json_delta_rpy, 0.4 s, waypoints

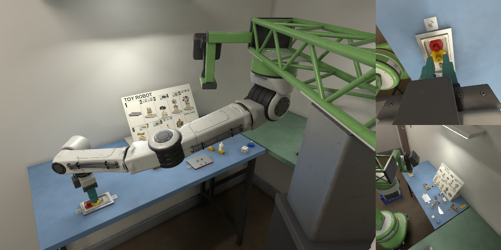R 295 632 46, 4 -7 -100, 86 51 0, 18. Base. Camera -423 299 733, 88 -4 -47, -4 -100 1

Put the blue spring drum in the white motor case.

{"arm": {"position": {"x": 44.1, "y": -56.3, "z": 39.3}, "rotation": {"roll": 0.1, "pitch": 0.2, "yaw": -2.9}, "grip": 0.24}}
